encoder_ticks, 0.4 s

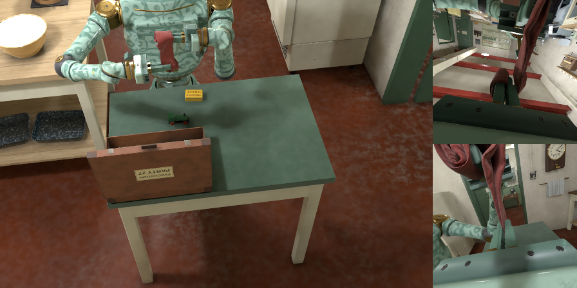R joints 86 39 -60 99 -48 49 -70, 517 -8 376, -3 100 0, 100 3 0, 4. L joints 73 -3 -5 99 117 -97 -172, 499 -9 490, 0 -100 9, 100 0 6, 4. Torso joints 253. Base. Camera 1883 31 1542, -64 6 -77, 12 99 -2
3022,2492,1371,3172,1497,2610,1256,4,2883,2014,1991,3178,3384,943,86,4,253,0,0,2048

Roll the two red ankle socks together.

3022,2506,1367,3196,1493,2577,1282,0,2907,1972,2033,3166,3391,812,84,0,253,0,0,2048
